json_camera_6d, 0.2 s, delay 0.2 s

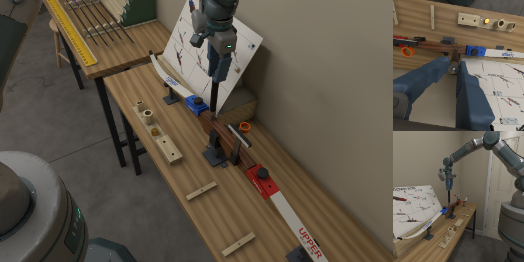R 52 -166 824, -3 64 77, -38 -72 59, 20. Base. Camera 843, 3 -65 -76
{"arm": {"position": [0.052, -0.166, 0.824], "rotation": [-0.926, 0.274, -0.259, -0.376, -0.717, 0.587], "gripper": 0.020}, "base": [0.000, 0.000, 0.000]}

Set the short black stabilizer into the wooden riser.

{"arm": {"position": [0.063, -0.166, 0.825], "rotation": [-0.829, -0.428, 0.361, 0.559, -0.626, 0.543], "gripper": 0.000}, "base": [0.000, 0.000, 0.000]}
